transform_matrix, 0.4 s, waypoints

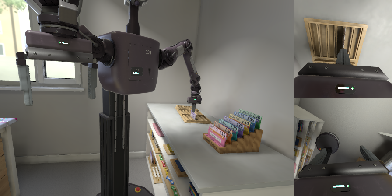R 319 -382 1135, 0 0 -100, 0 -100 0, 110. L 57 683 861, 0 0 -100, -69 -72 0, 0. Base. Camera 664 -463 1198, -71 68 -19, 68 73 4
right matrix: 1.000 0.000 -0.002 0.319 0.000 -1.000 0.000 -0.382 -0.002 0.000 -1.000 1.135; gripper: 0.110
left matrix: 0.719 -0.695 0.003 0.057 -0.695 -0.719 0.000 0.683 0.002 -0.002 -1.000 0.861; gripper: 0.000
base: 0.000 0.000 0.000

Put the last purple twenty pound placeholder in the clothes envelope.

left matrix: 0.719 -0.695 0.003 0.057 -0.695 -0.719 0.000 0.683 0.002 -0.003 -1.000 0.871
